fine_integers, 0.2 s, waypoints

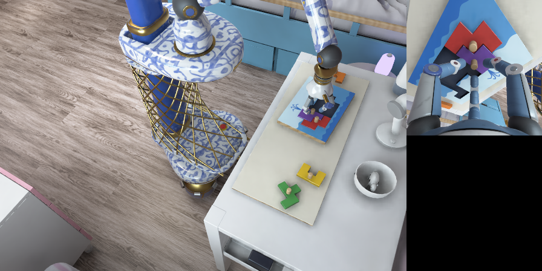R 534 87 752, -1 0 -100, -98 -19 1, 37, tips 0 -27 146, 24 13 146, -22 13 146. Base. Camera 720 -752 1729, -39 43 -81, 82 57 -10
53381,8711,75161,24240,-19903,-122,3714,0,-2666,14628,2388,1346,14604,-2198,1322,14650,0,0,0

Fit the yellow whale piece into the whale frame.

54114,7118,77039,24076,-19425,904,4174,0,-2845,14616,2549,1423,14593,-2478,1463,14648,-9,5,-1
